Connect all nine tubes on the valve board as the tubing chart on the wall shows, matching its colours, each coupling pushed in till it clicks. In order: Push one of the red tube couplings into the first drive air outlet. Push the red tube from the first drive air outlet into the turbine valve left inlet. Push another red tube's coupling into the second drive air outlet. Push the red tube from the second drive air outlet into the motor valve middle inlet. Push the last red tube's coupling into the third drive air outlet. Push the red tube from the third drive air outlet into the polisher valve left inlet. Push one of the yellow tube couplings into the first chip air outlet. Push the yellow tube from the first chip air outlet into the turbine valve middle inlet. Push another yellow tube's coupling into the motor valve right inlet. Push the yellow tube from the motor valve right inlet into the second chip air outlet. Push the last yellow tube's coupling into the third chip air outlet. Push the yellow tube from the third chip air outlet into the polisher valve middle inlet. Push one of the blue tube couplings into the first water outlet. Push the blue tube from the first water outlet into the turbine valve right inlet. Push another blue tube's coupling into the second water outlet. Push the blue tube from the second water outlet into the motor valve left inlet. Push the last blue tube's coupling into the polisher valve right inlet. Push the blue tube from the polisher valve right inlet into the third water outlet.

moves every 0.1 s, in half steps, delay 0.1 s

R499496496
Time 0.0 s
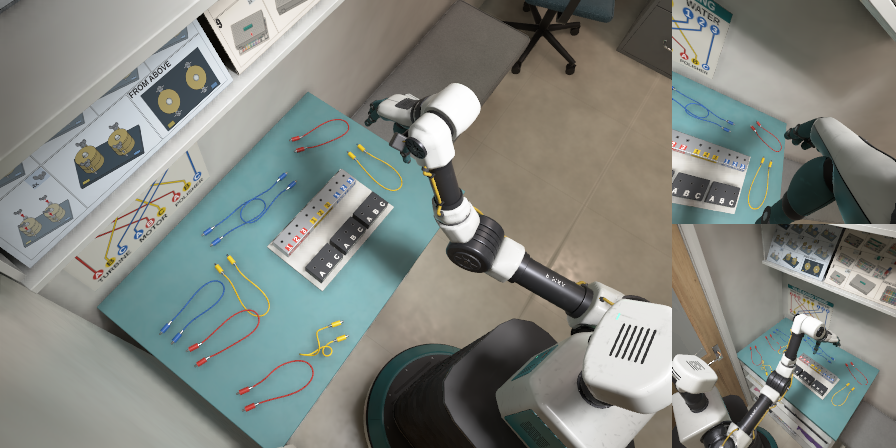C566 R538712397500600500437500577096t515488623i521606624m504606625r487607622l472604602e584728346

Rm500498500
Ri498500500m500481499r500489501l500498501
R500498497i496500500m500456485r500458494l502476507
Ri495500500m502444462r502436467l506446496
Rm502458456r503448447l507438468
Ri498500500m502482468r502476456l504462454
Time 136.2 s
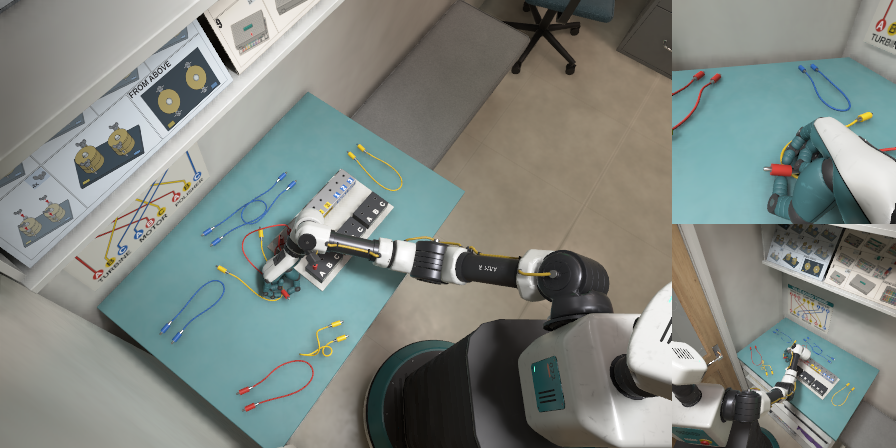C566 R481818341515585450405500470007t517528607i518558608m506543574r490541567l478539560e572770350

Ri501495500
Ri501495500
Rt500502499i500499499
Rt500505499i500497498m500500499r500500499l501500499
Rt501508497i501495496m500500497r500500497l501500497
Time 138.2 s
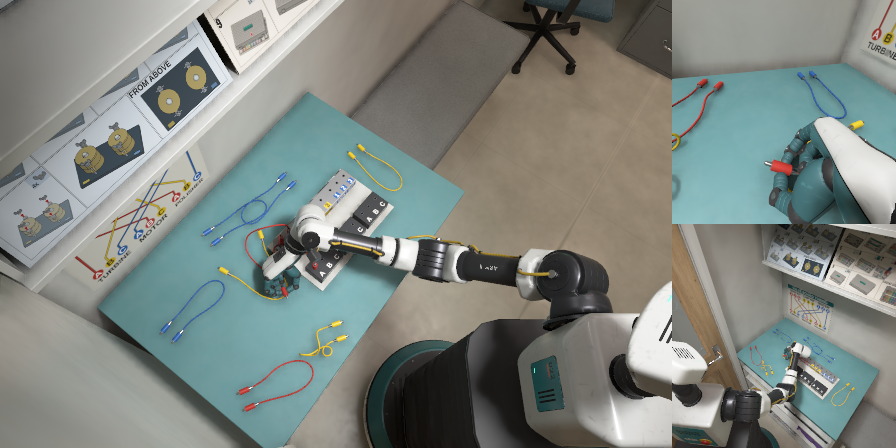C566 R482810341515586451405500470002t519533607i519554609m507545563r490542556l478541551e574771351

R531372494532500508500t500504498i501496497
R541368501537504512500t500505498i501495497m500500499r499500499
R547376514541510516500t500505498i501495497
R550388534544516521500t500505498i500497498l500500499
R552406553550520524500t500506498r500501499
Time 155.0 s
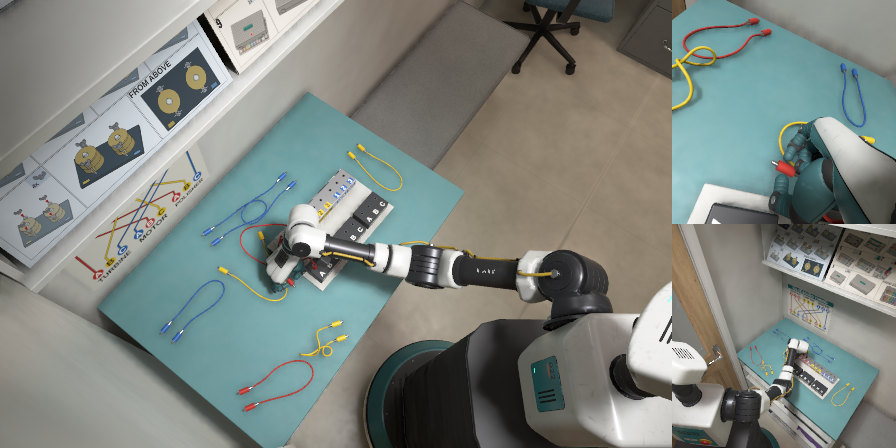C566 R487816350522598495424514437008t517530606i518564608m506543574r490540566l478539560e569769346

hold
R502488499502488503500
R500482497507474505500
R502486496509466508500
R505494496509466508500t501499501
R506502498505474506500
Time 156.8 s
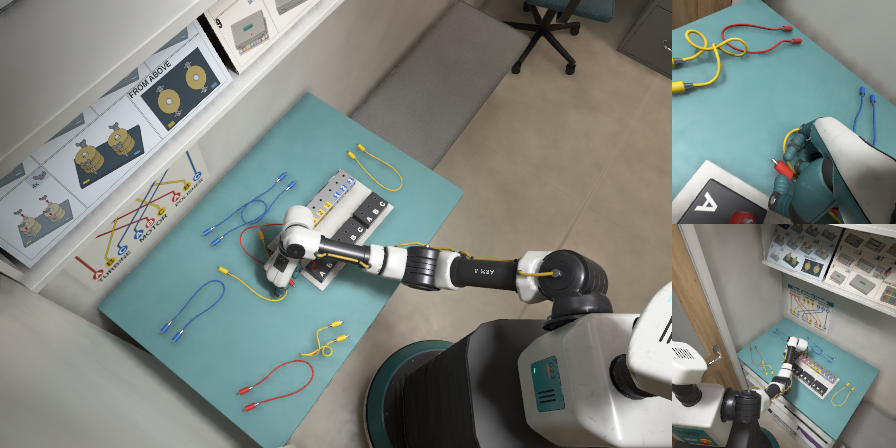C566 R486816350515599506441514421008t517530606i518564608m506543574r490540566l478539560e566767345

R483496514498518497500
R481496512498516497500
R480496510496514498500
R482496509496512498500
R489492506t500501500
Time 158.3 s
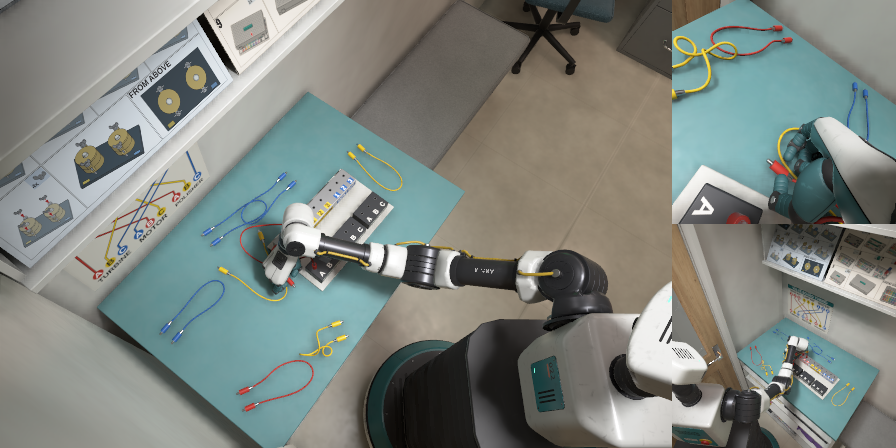C566 R485814351517599504437514424008t518530606i518564608m506543574r490540566l478539560e566767345

R500506497
R500502497
hold
hold
R506496498492508506500
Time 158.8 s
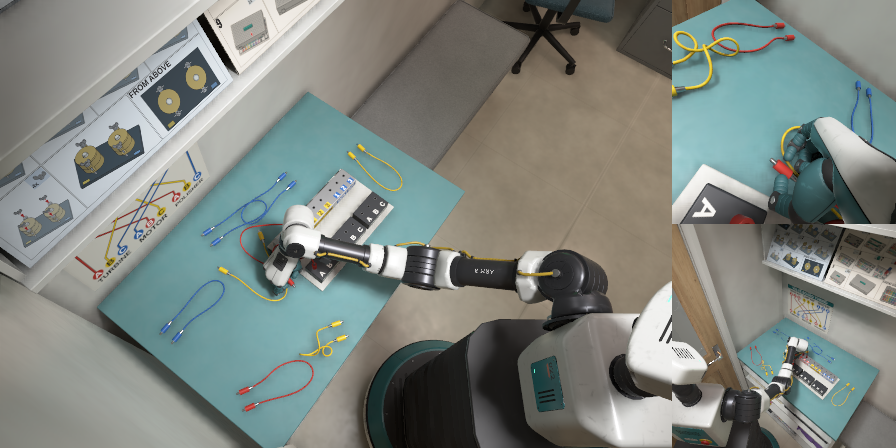C566 R486816351517599504437514424008t518530606i518564608m506543574r490540566l478539560e566767345

R509496498486514511500
R509496498489512509500
R504494499
hold
R500496497
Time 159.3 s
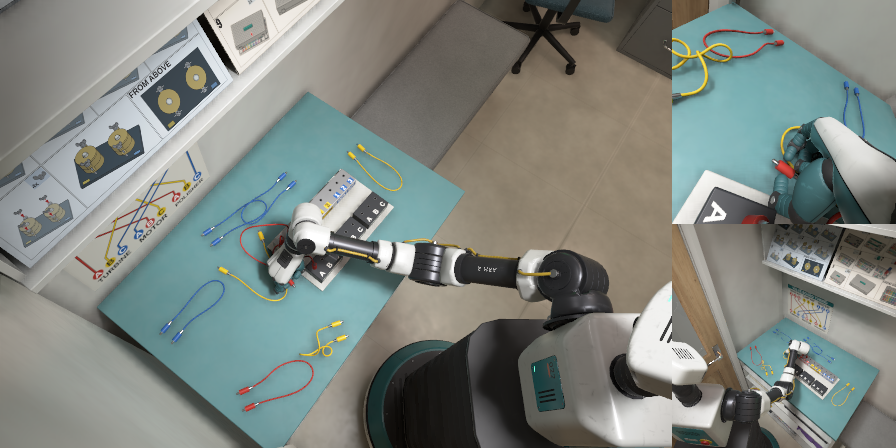C566 R486816350512599497431506428008t518530606i518564608m506543574r490540566l478539560e571770348

hold
Rt500505500i500495500
hold
Ri501495500
Ri501495500
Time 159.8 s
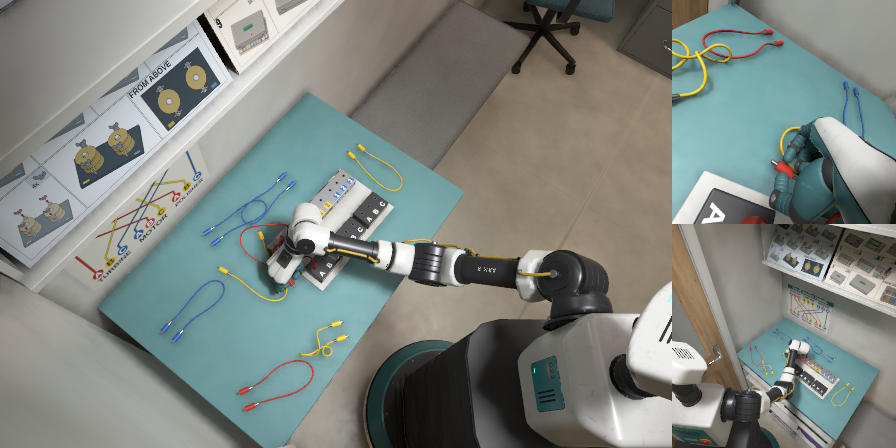C566 R486816350512599497431506428003t518533606i518561608m506543574r490540566l478539560e571770348

Rt500501500i501495500
Rt500497500i500495500
Rt500498500i500499499
Rt500502499i500497498m500500499r500500499l500500499
Rt501505498i501496497m500500497r500500497l501500497
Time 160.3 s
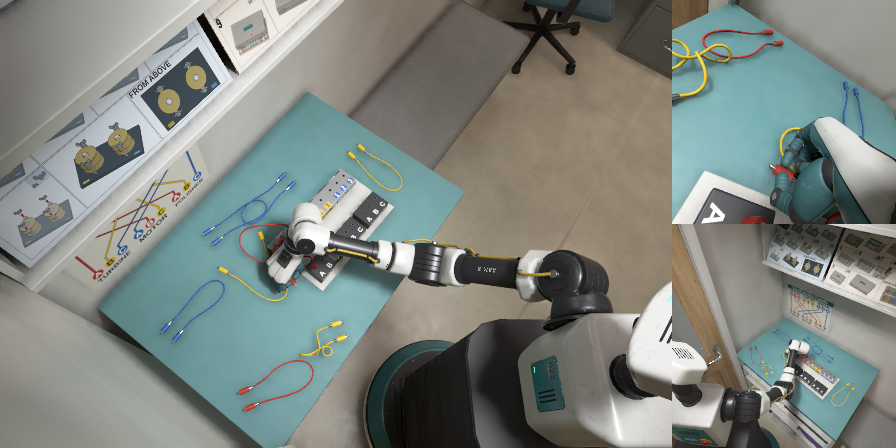C566 R486816350512599497431506428001t518533606i519555608m506543574r490540566l478539560e571770348

hold
Ri500497499m500500497r500500497
Rt500502499i500498500m500500497r500500497l500500498
Rt500502499m500500497r500500497l500500498
Ri500498500m500500497r500500497l501501498
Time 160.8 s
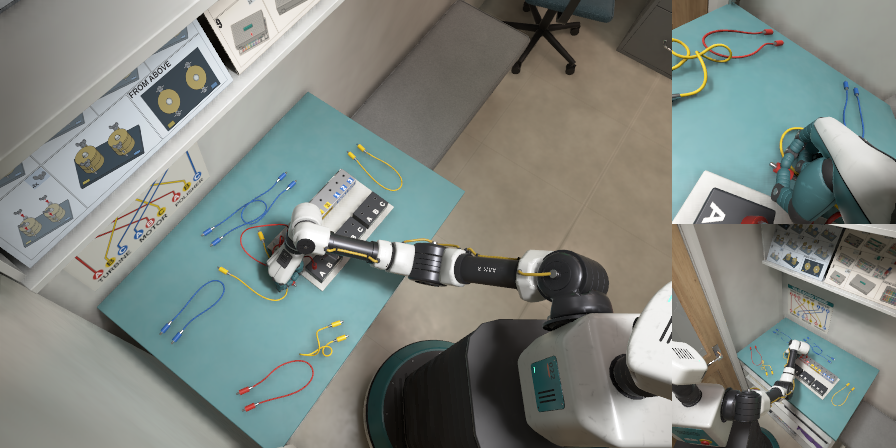C566 R486816350512599497431506428000t518538605i519551606m506543570r490540563l479539556e571770348

Rt500503500m500500497r500500497l501501498
Rm500500497l500501498
Ri501498500m500500497r500501497l500500498
Rt500503499i501497499l500501498
Rm500501498
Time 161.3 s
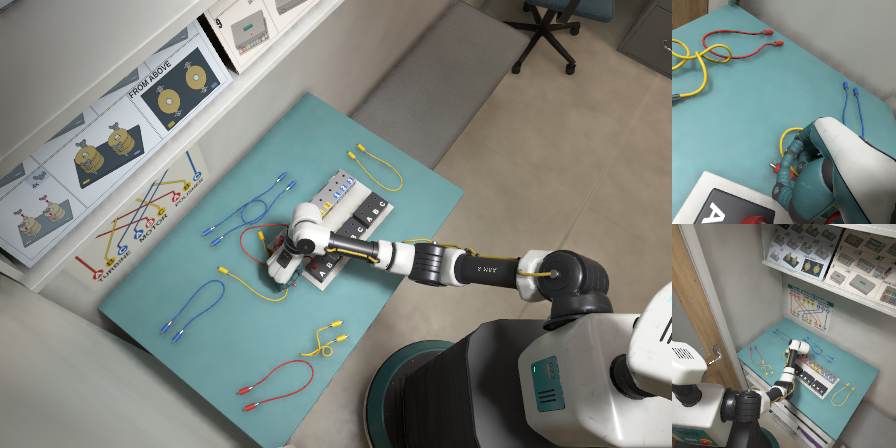C566 R486816350512599497431506427000t518539605i520551606m507543565r490540559l479540553e571770348

R502496499i500497499
R502486499t500499500i499501500m500500502r500500501l500500501
R503476498t499493502i498510501m500500506r500500504l501498503
R503472498t499489502i498516501r500500508l500499504
R502478499t499489502i498514501m500500504l500499504
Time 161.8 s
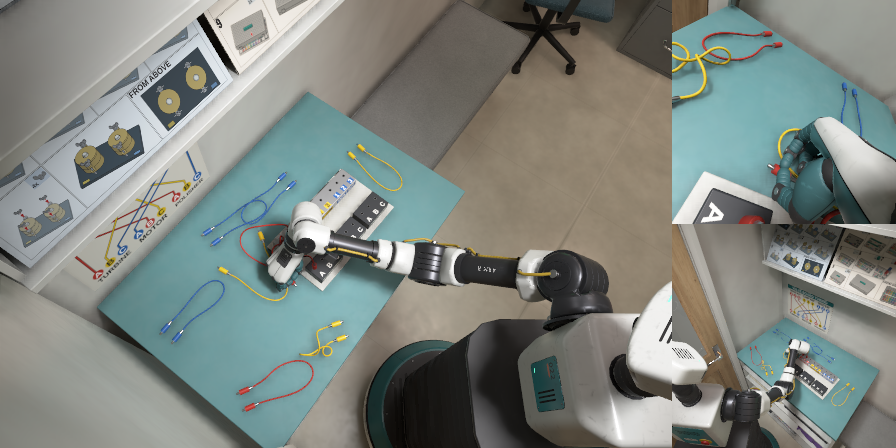C566 R486814350512599497431506427000t518537605i519553607m507544566r491540558l479541553e571770348

R491488502498504494500t500493501m500500502
R484496502497508487500t500497499m500500505r499500502l500500502
R486500501498508484500l500500502
R494502499498508484500t500500499r500500501
R500506500l500500502
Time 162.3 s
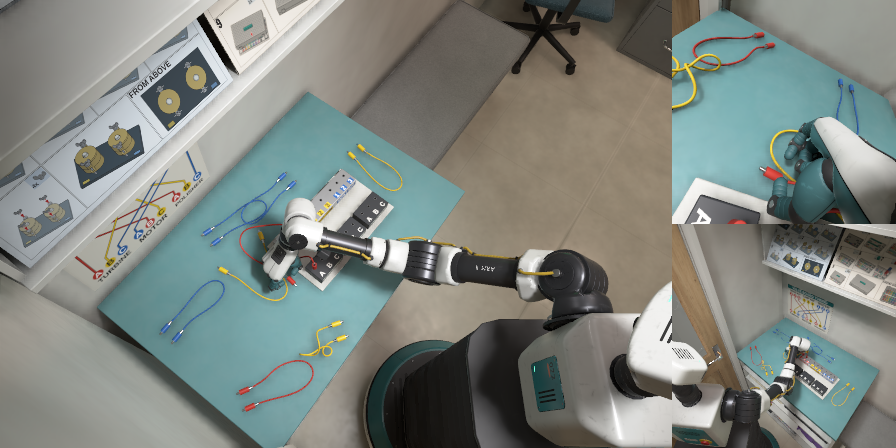C566 R484812351519598495429510430013t517527606i517567608m507544573r490540566l478540557e565765347

R502508499499502496500
R503510498
R503508498
R502508499l501499500
R502506499
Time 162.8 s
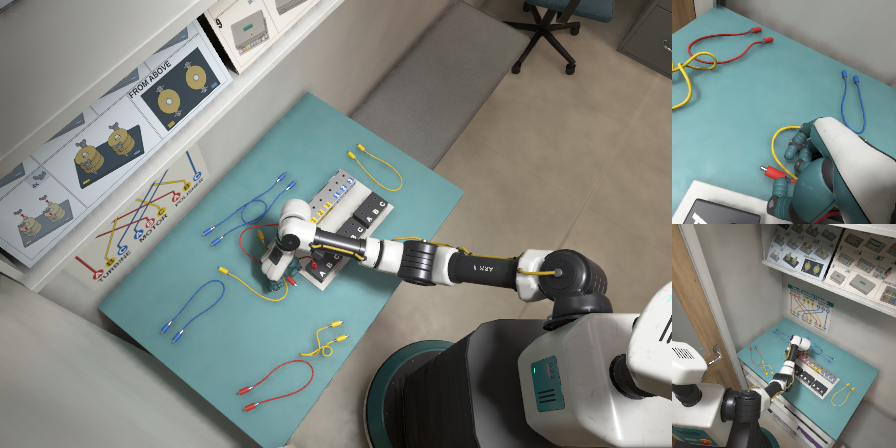C566 R484815351523597493428512432013t517527606i517567608m506544574r490540566l478540559e563763346

hold
hold
hold
R504494499497500505500
R506492498492500509500
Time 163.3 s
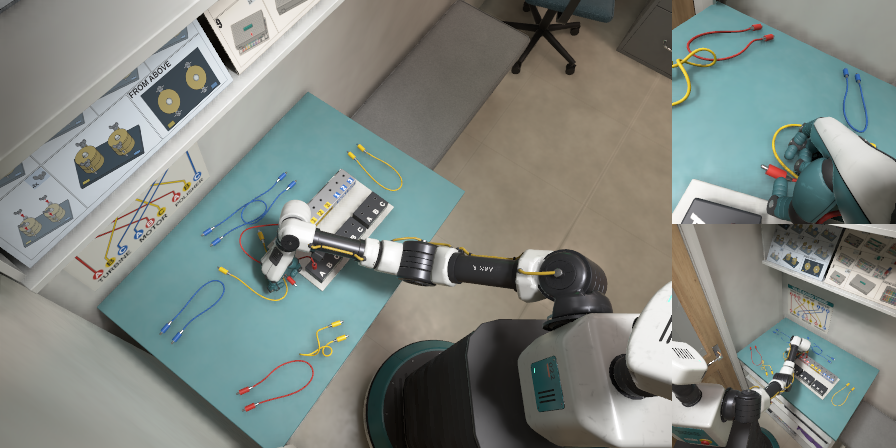C566 R484816351523597493428512431013t517527606i517567608m506544574r490540566l479539559e563763346

R505494496491502507500
R501496494491504505500
R496498488493506501500
R493498485496510498500
R491496482498510497500
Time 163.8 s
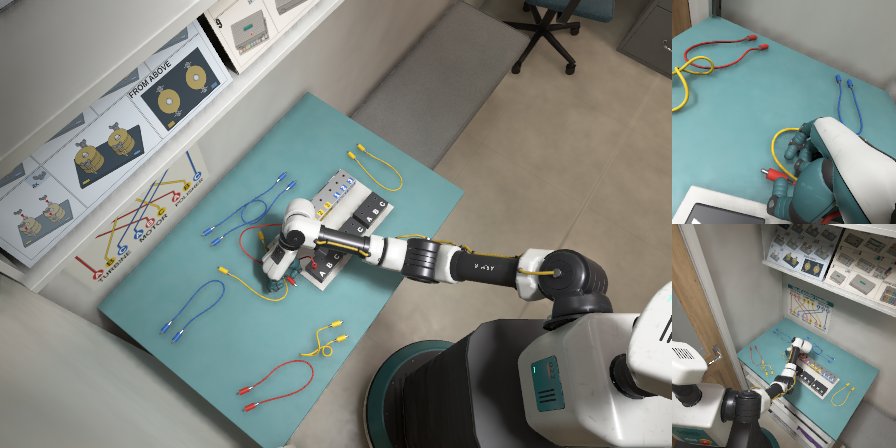C566 R483816350519597486426504433013t517527606i517567608m506544574r490540566l479539559e566765348

R492496483496510498500
R492496483496510498500
R493498485494510499500
R493498485494510499500
R494500487493510501500
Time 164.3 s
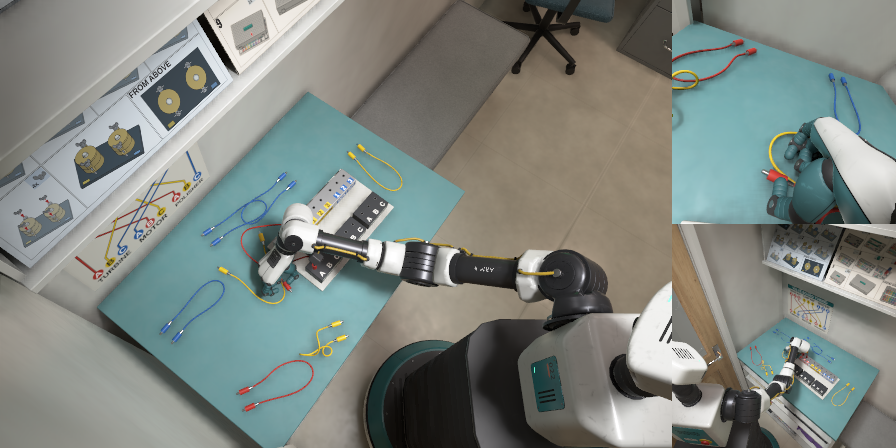C566 R481816346519596480420504440013t517527606i517567608m506544574r490540566l479539559e565765346

R497502490493508501500
R501502494494506502500t500500501
R502500496496504501500
R502496499
R502496499
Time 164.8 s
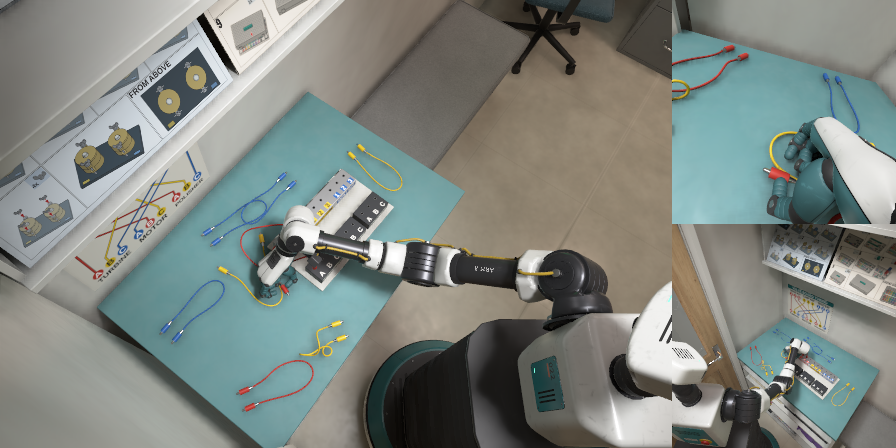C566 R480817344518595474417500444014t517527607i517567608m506544574r490540566l479539559e566766347

hold
hold
R505498503501494502500
R507500509501488502500
R506500508
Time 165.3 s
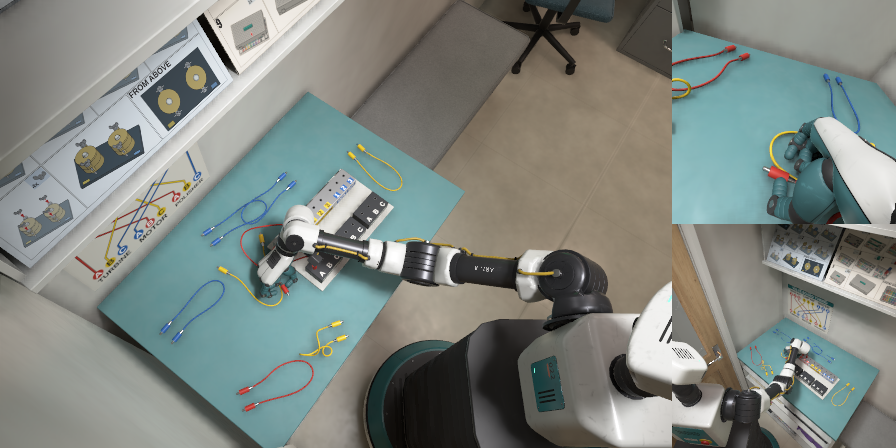C566 R480817345518595475418500442014t517527607i517567608m506544574r490540566l479539559e565765347

R502498503
hold
hold
R503496498
hold
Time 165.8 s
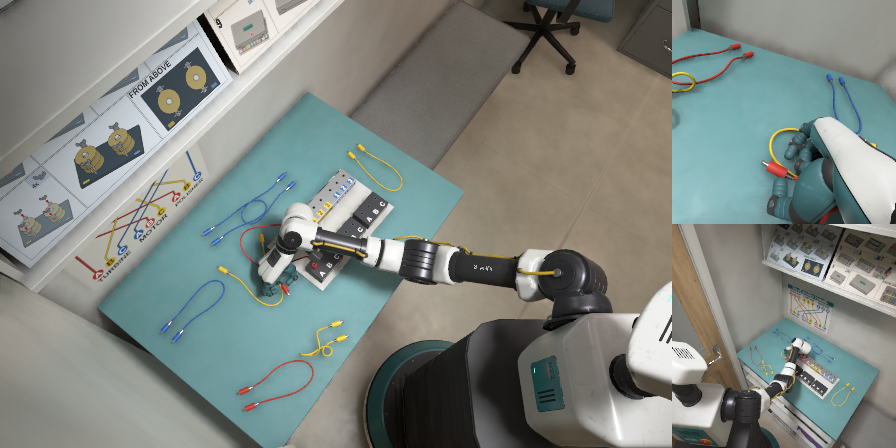C566 R480817346518595476420500440014t517527607i517567608m506544574r490540566l479539559e564764347

hold
Rt500505500i500495500
hold
Ri501495500
Rt500502500i501495500
Ri501495500
Rt500498500i500495500
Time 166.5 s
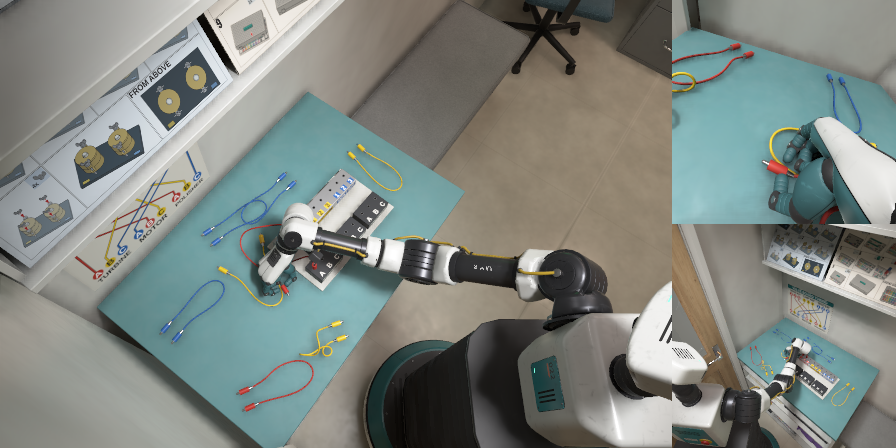C566 R480818346518595476420500440006t517531607i518562608m507544574r490540566l479539559e564764347

Rt500497500i500495500
Ri500495500
Ri501495499
Rt500504499i500498499r500500499
Rt501506498i501497498m500500497r500500497l500500498
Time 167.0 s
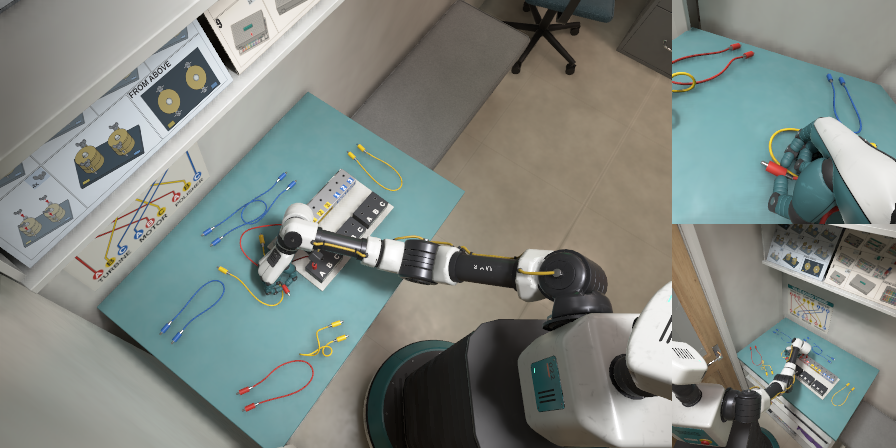C566 R480818346518595476420500440005t517529607i519554608m507544574r490540566l479539559e564764347

hold
Rt500504498i501495497m500500497r500500497l501500497
Rm500500497r500500497
Rm500500497l501501497
Rm500500497r500500497
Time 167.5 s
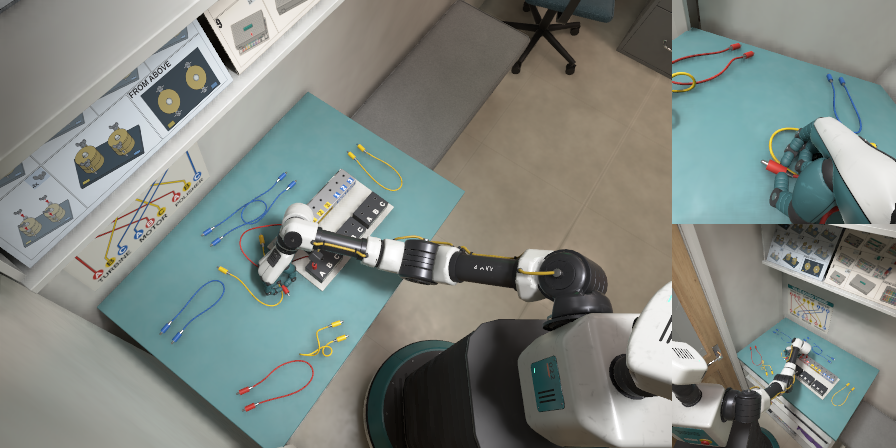C566 R480818346518595476420500440002t518533607i519555609m507544570r490540562l479539556e564764347

hold
Rt500504498i501494497m500500497r499501497l500501498
R503492498
R503488498
R507484492497502500500m500501498r500501499l500501499
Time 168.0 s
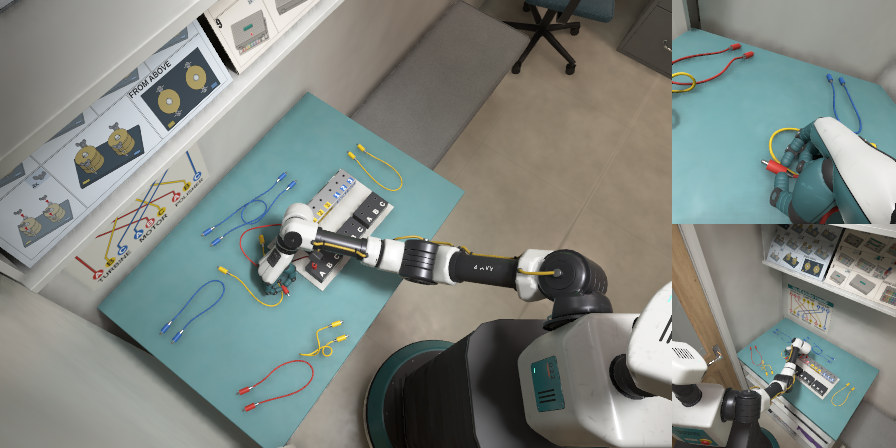C566 R480817346518595476420500440001t518533607i519555609m507544566r490541559l479540553e564764347

R510482484495506497500
R516482472489510493500
R522486460485516491500
R526496452483520491500
R527504451483520491500
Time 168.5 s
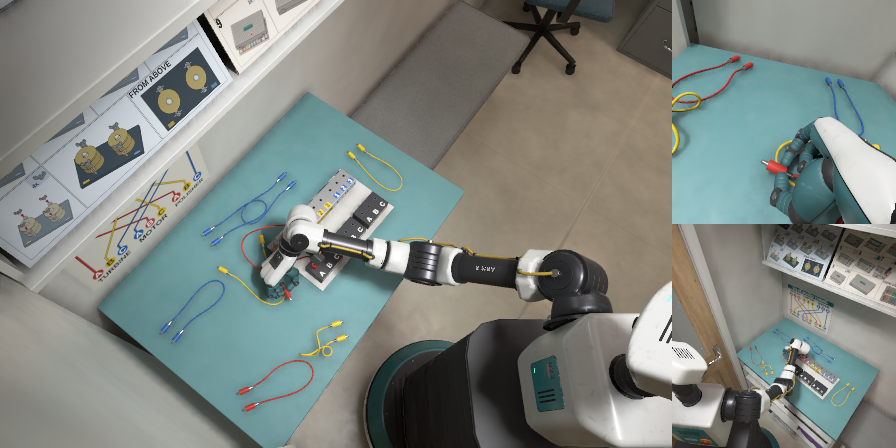C566 R483814341520593468416500446002t518533607i518555609m507545564r490542558l479541552e569768348

R524510456485518491500
R520512464487514493500
R513510477492508496500
R507506489
R503502498
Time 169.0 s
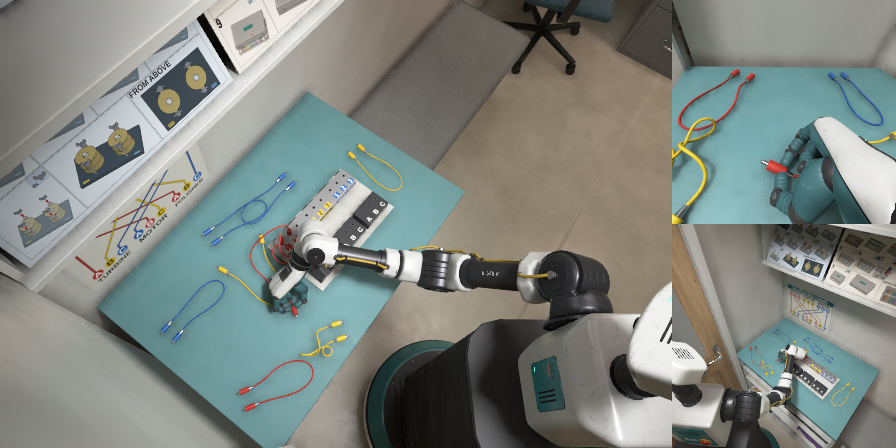C566 R488817331521587455409500458002t518533607i518555609m507545564r490542558l479541552e577775346

R502500499
hold
hold
R502498499m500499501
R502500499t500502498i500499498m500498503r500500502l501499502
Rt500498499i500506498m500499504r500499506l501497503
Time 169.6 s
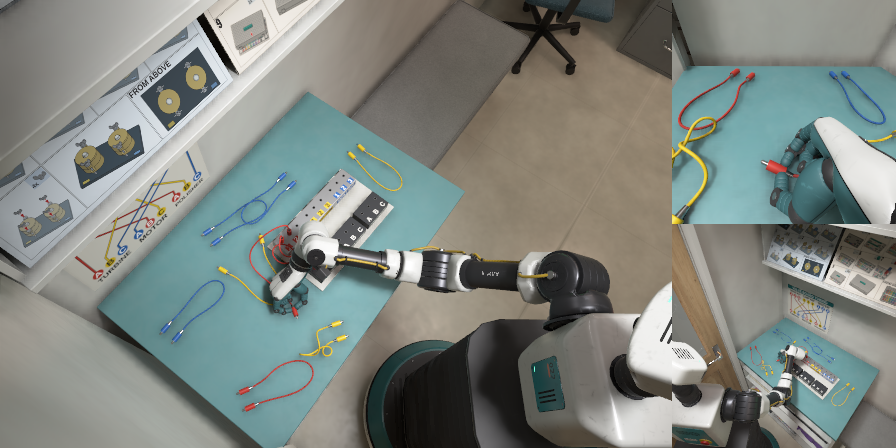C566 R488817331521587455409500458002t518533607i518555609m507545564r490542558l479541552e577775346

R502502499t500496501i499509499m499500508r500500505l500498506
R502504499t500495502i499509500r500500504l500500504
Rt499497500i499505500m500500506r500500502l500500503
R503500498i500501500m500500502r500500502l500500502
Rt499499499m500500501r500499503l500500503
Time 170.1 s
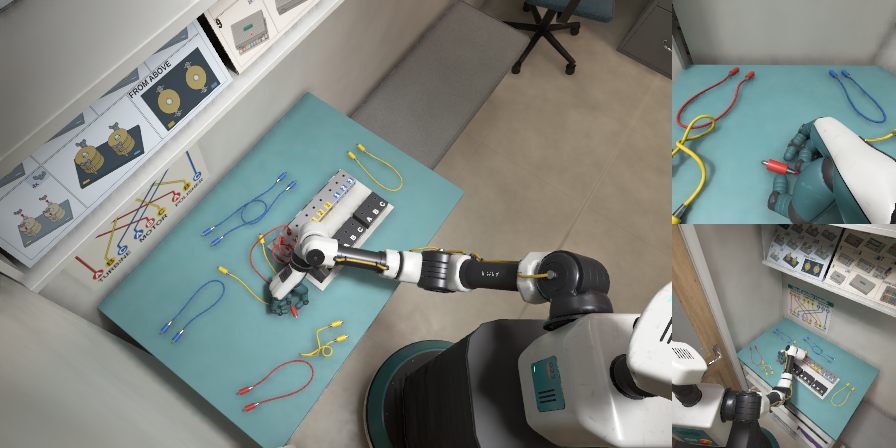C566 R488818331521587455409500458009t518530607i518565608m506544573r490541564l479539558e577775346

hold
Rr500499503l500500502
hold
Rt500504500i500495500r500500501l500500499
Rl500500499
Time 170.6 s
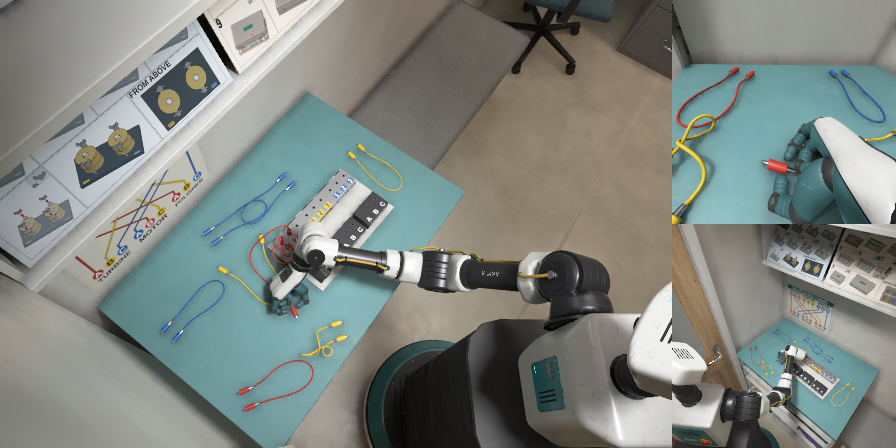C566 R488818331520587455409500458010t517529606i518565608m506544574r490540566l479539561e577776346

Ri500495500r500501500
R502500496499500498500t500503500i501495500
Ri501495500
Rt500499501i500497500
Rt500501499i500497498r499500500l500500499
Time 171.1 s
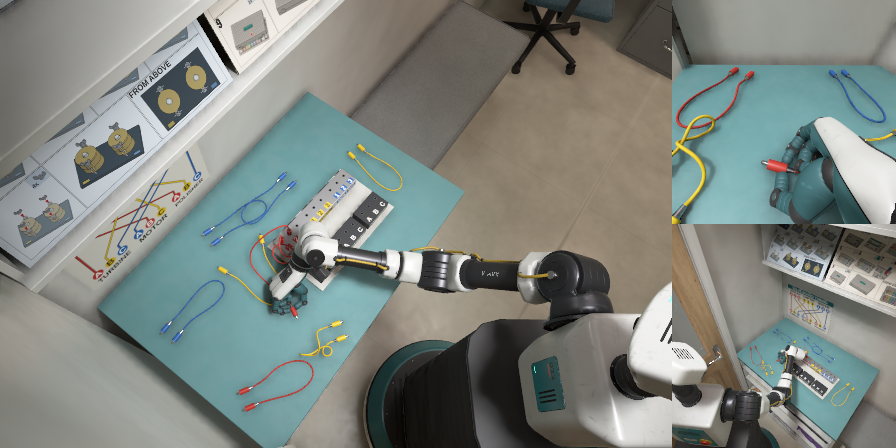C566 R488818331520587455409500458002t517534606i519558608m506544574r490540566l479539560e577775346

R503500498t501504498i501495497m500500497r500500498l500500498
Rt501507497i502493496r500500497l501500497
Ri501493497m500500497r500500497
Rm500500497r500500497l501501497
Rm500500497r500500497
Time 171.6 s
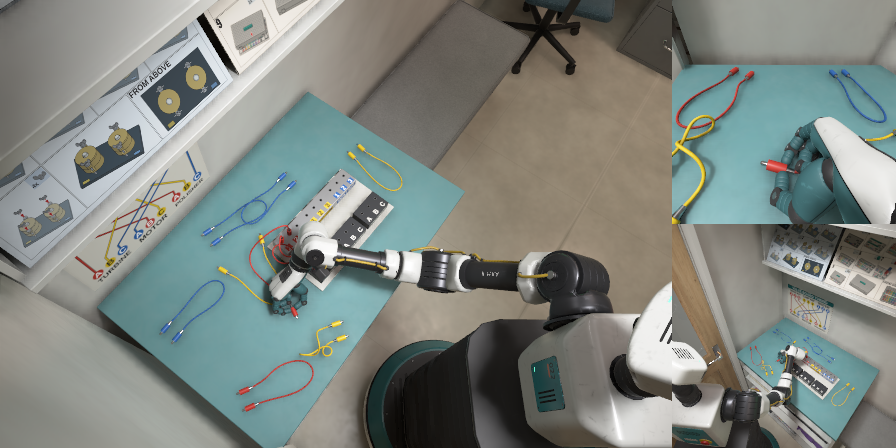C566 R488818331521587455409500458001t518534606i519556607m506544571r490540563l479539557e577775346

Rm500500497l500500498
Rm500500497r500500497l500500498
hold
R503496498m500500497r500501497l500501498
R503482498
R503464498m500500497l500501498
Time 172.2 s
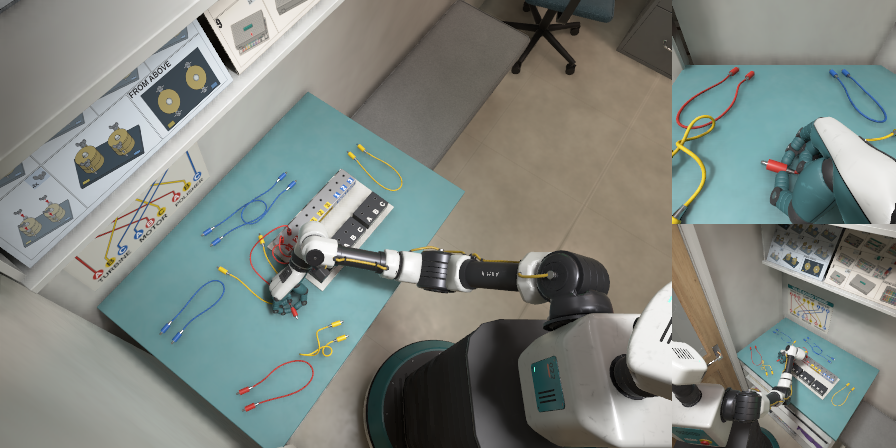C566 R488818331521587455409500458001t518534606i519556608m506544566r490540559l479540554e577775346

R504434499505500503500t500503499i501496499m500501498r499501499
R506412501512500506500m500501500
R511394504527504515500i501496498m500500502r500501501l500500501
R517388509540508522500t500505498i501494497r500501501
R525384516548514529500m500501500r500501500l501500500
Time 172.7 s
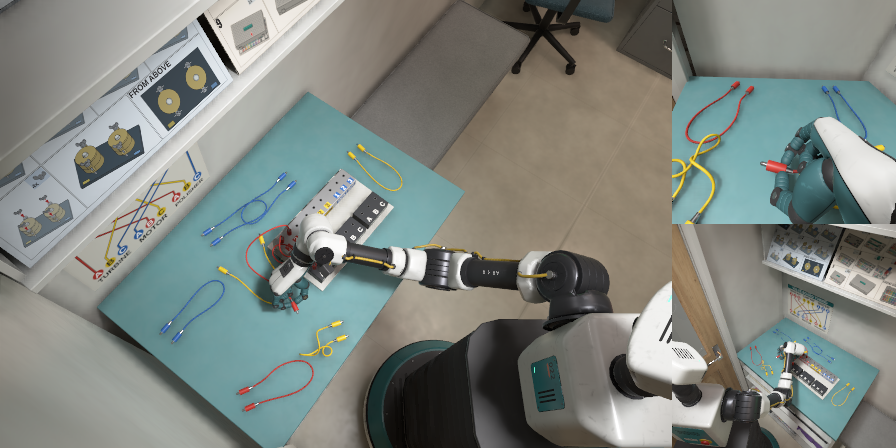C566 R488805331518590460409500458002t518534607i519557609m506545564r490542557l478541552e579776347

R530384525548520531500t501506497i501493496r500501499
R535394538546526535500t501507497m500501498r500501498l500501499
R540408550546528535500l500501499
R544428562547528534500
R547442573549528533500
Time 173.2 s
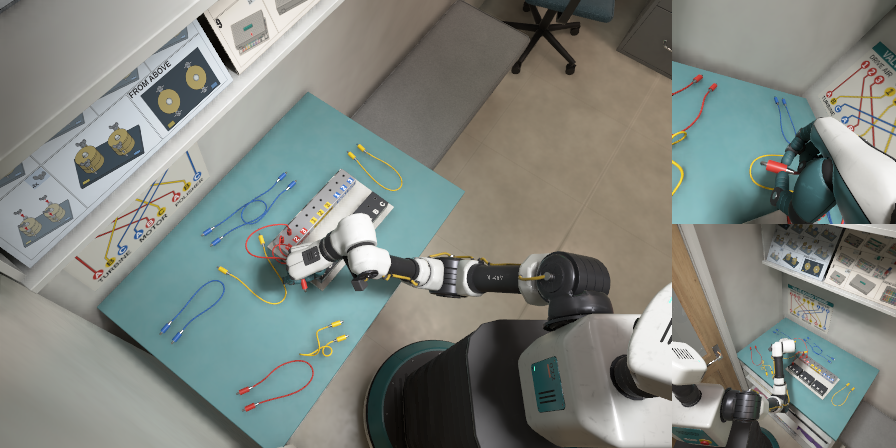C566 R495777341486599501404487474002t518534606i519556608m506545563r490543556l478542552e586781344

R551462577551528529500
R553476580553528525500
R562500576558526518500
R573520567561522513500
R585544553559516504500
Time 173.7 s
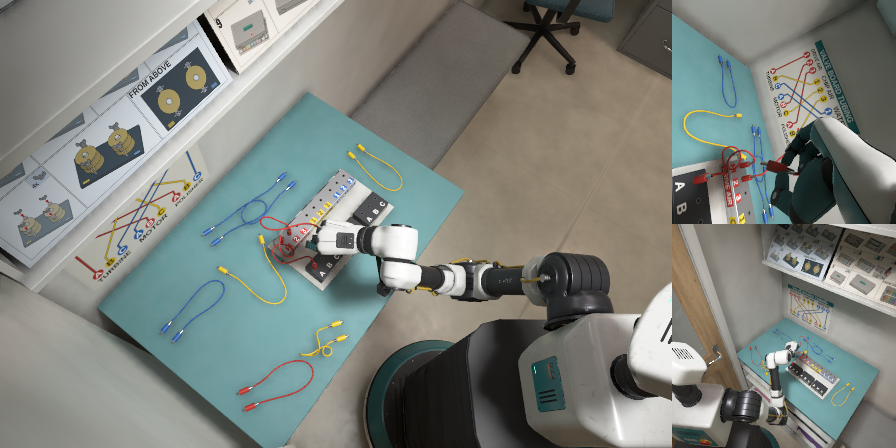C566 R507768362469583546405472487002t518534606i519556608m506545563r490543556l478542551e602787343

R589562542555508495500
R577576539547502486500
R553578545540500479500i501494497
R529568546528502478500t500506497
R512552541521502481500t500504498i501496498
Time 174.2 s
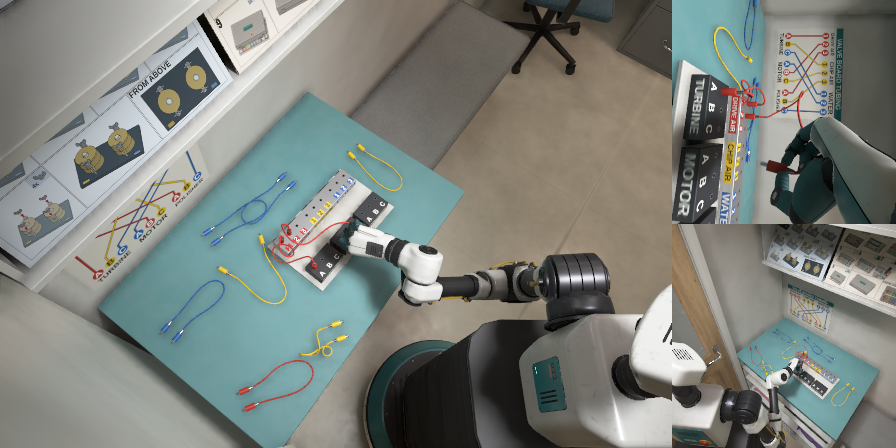C566 R526782376476557578403483483002t517534606i519556608m506545563r490543556l478542551e632789345

R503532526511502489500m500499502r500499501l500499501
R500512510r500499502l501499502
R500500500502500499500m500499503
Rt501503499r500500502
hold
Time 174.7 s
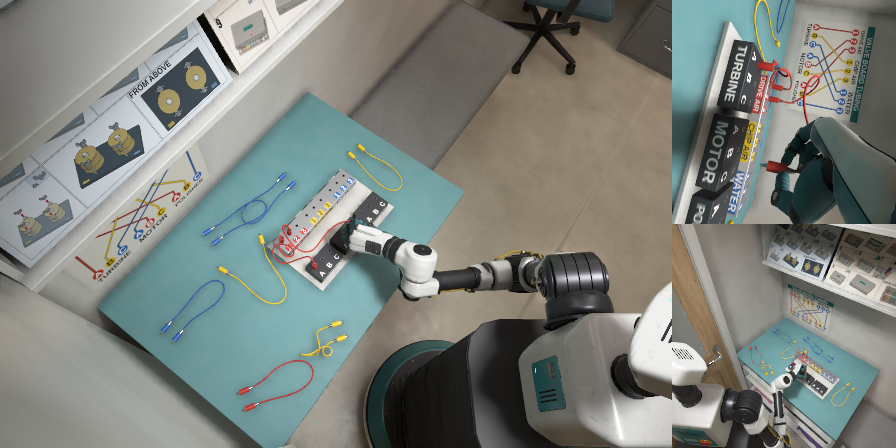C566 R528790382482551584402493483001t517534606i519557608m506544565r490542558l479541553e635786350

hold
hold
R498500497
R495500497
hold
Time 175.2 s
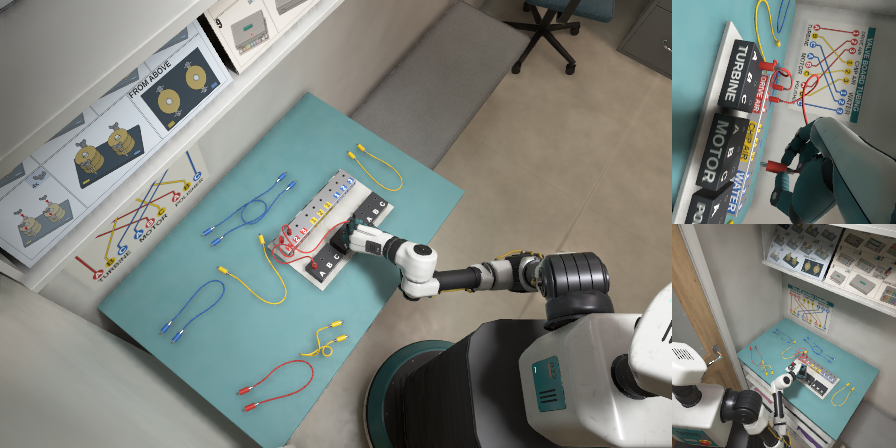C566 R528790382482551584402493483002t517534607i519556608m506544566r490542559l479541553e635786350

hold
hold
R500516497499500496500
R499532498498500491500
R496538498498500491500
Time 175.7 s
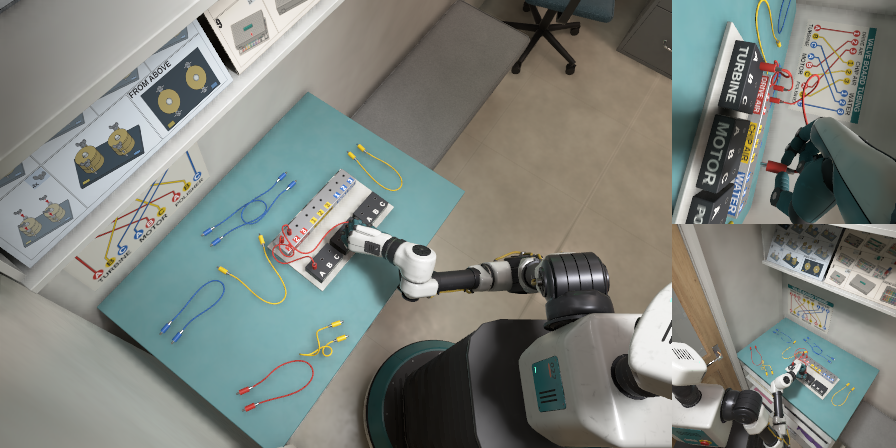C566 R527791382482551584402494483002t517534607i519556608m506544566r490542559l479541553e635787349

R494532499
R492522503
R488514507
R483506511
R480500513
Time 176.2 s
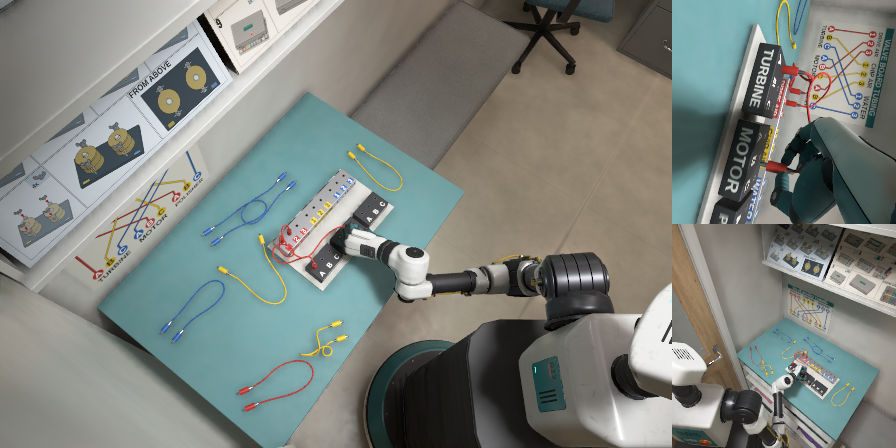C566 R526799383484553584402498483002t517534607i519556608m506544566r490542559l479541553e634787348

R481498512
R483498508
R488498504
R492498503
R497500500
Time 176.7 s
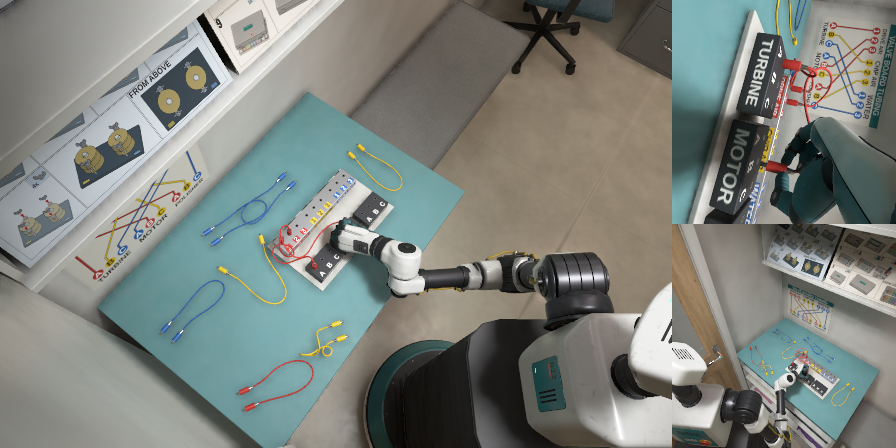C566 R522799386484553583401498483002t517534607i519556608m506544566r490542559l479541553e630787350

R499502498
R500504497
R500506497
R500506497
R499504498
